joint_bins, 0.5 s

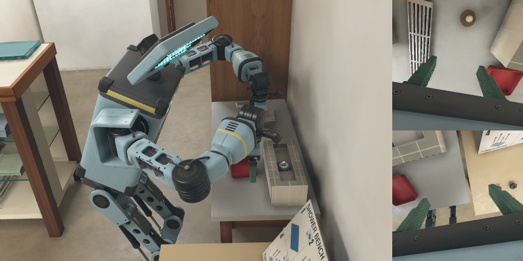R joints 114 42 -78 107 -87 102 -123, 480 -191 201, 0 0 -100, 14 -99 0, 110. L joints 127 47 -108 107 -84 80 -114, 486 232 124, -1 0 -100, 14 -99 0, 75. Torso joints 427. Base. Camera 545 -1333 1087, -18 83 -53, 98 17 -7

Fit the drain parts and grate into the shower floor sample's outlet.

128 128 128 128 128 128 128 254 114 182 116 154 97 115 104 175 128 128 128 128
